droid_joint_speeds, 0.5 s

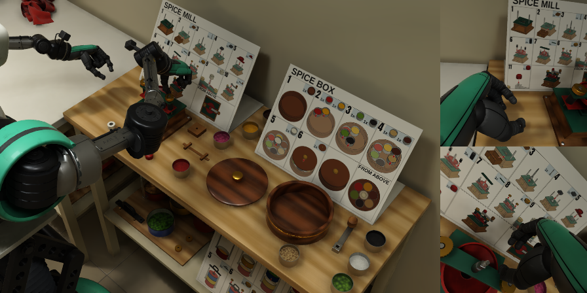R joints 73 4 -81 55 40 -64 59, 627 38 143, 0 0 -100, 100 0 0, 38, tips 21 23 124, 24 75 125, 7 76 125, -10 40 66, -21 39 60. L joints 44 68 -65 91 91 -18 35, 548 281 127, 17 -66 -73, -97 -23 -2, 15, tips 15 -26 124, 15 -69 125, 7 -43 74, -10 -41 66, -21 -39 59. Torso joints 413. Base. Camera -248 -918 1231, 52 46 -72, 66 -75 0

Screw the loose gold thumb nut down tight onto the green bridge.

[-0.03, 0.18, 0.01, 0.28, -0.03, -0.07, 0.06, 0.58, -0.009, -0.010, 0.002, 0.000, 0.000, 0.000, 0.000, 0.000, 0.000, 0.000, 0.000, 0.000, 0.000, 0.000, 0.000, -0.01, 0.00, 0.01, 0.00, 0.03, 0.00, -0.03, 0.84, 0.000, 0.000, 0.000, 0.000, 0.000, 0.000, 0.000, 0.000, 0.000, 0.000, 0.000, 0.000, 0.000, 0.000, 0.000, 0.000, 0.000, 0.000, -0.002]
